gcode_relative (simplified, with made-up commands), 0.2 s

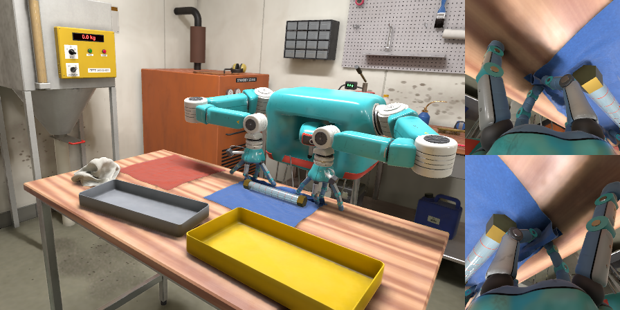R 330 -105 11, 1 0 -100, -100 -5 -1, 6, tips 0 -12 122, 95 0 110, 0 7 122, -94 0 110. L 320 159 10, 0 0 -100, 100 3 0, 0, tips 0 7 121, 76 0 122, 0 -5 118, -77 0 122. Base. Camera 1286 588 450, -74 -61 -28, -65 76 4

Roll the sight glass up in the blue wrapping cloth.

T1 G91 G1 X0.0 Y0.0 Z0.0 A0.0 B0.0 C0.0 S6.8
T1 M100 (middle) 0.0 -2.0 -0.4
